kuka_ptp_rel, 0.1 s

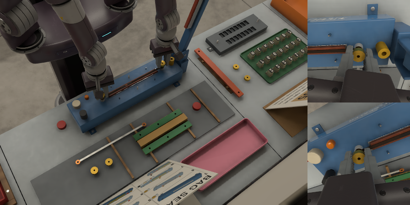R joints -27 11 35 114 -1 20 -140, 325 -56 92, 0 0 -100, 23 97 0, 23. L joints 5 8 36 120 0 16 161, 323 214 92, -1 0 -100, 23 97 0, 23. Torso joints 680. Base. Camera 868 -244 973, -40 32 -86, 56 83 5

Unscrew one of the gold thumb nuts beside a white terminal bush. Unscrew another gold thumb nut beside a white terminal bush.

R: PTP_REL {A1 -0.11, A2 0.23, A3 0.07, A4 -0.18, A5 -0.03, A6 -0.10, A7 0.14}
R: GRIP(0.0)
L: PTP_REL {A1 0.07, A2 0.25, A3 0.17, A4 -0.11, A5 0.14, A6 -0.25, A7 -0.03}
L: GRIP(0.0)
